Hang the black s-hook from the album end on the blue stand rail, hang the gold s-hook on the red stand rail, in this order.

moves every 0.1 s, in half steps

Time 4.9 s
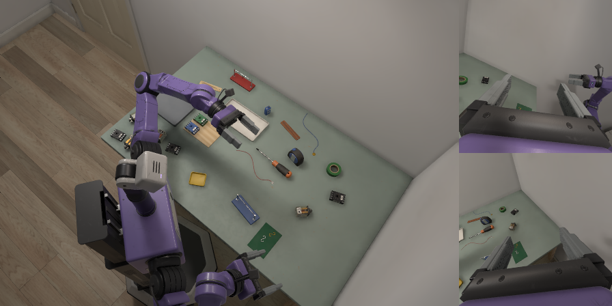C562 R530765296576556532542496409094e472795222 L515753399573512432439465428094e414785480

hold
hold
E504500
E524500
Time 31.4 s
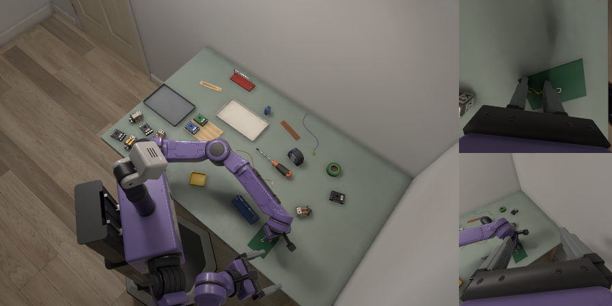C562 R529765296576556532542496409094e472795222 L544851342501600498406500466028e489791406

hold
L500502500500500500497
hold
hold
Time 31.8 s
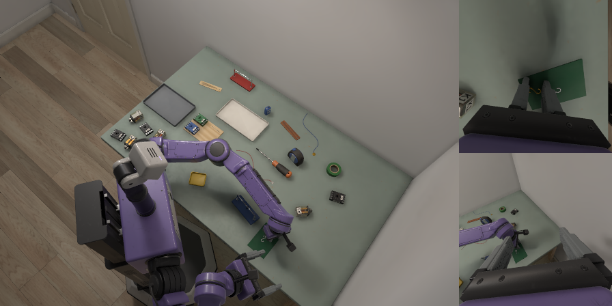C562 R529765296576556532542496409094e472795222 L544851342501600498406500466027e489791406

hold
hold
hold
hold
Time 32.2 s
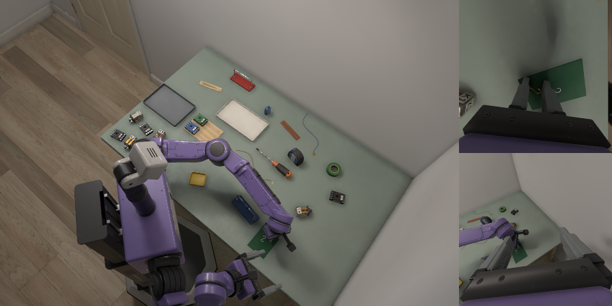C562 R529765296576556532542496409094e472795222 L544851342501600498406500466027e489791406

hold
L500502500492500497500
L500500500484500494500
L499500502475500491500
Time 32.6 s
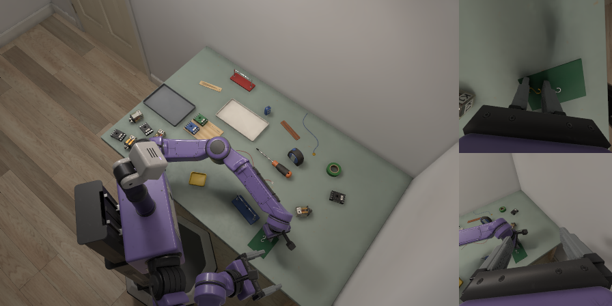C562 R529765296576556532542496409094e472795222 L544851342503600493406500466027e489792409

L499498502467500488500
L499498502459500485500
L501496503456500483500
L501498503456500483500
